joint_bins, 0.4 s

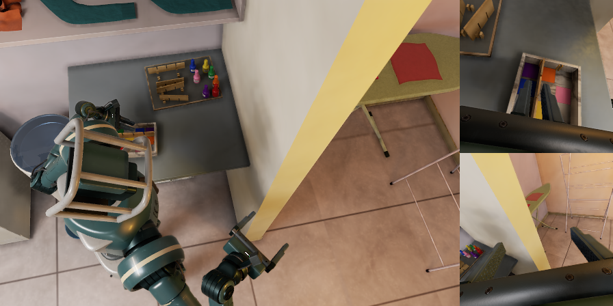R joints 23 66 41 142 -95 90 33, 353 -315 485, 91 24 -33, 24 -97 -5, 110. L joints -45 8 57 133 -101 81 -56, 214 393 90, 62 -30 -72, -44 -90 0, 17. Torso joints 483. Base. Camera 105 -404 1433, 27 32 -91, 85 -53 6

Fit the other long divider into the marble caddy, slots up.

128 127 129 128 128 128 128 255 158 177 128 90 132 129 151 40 128 128 128 128
